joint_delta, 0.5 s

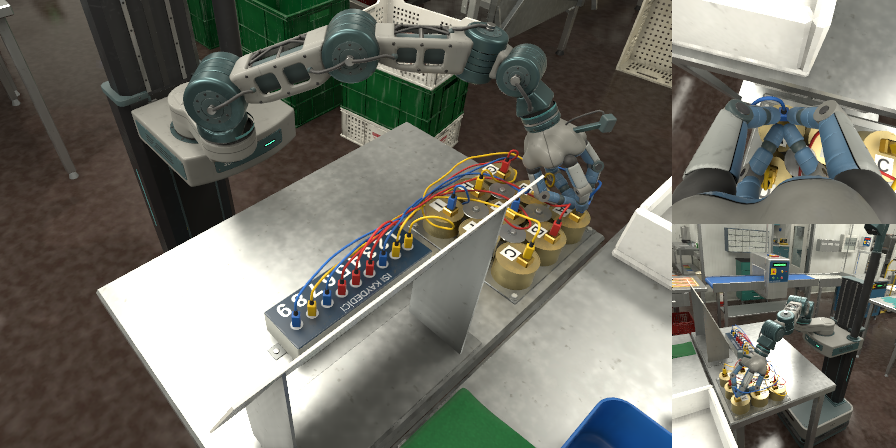R joints 10 -54 60 41 23 44 143, 774 352 88, 57 15 -81, -37 -83 -42, 9, tips 0 -19 157, 18 0 157, 0 9 153, -10 0 153. Torso joints 556. Base. Camera 1009 -427 717, -54 46 -71, 66 75 -1

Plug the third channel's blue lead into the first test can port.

R332729530405468671458491t500514493i478500488m500488493r512500493 B500500500
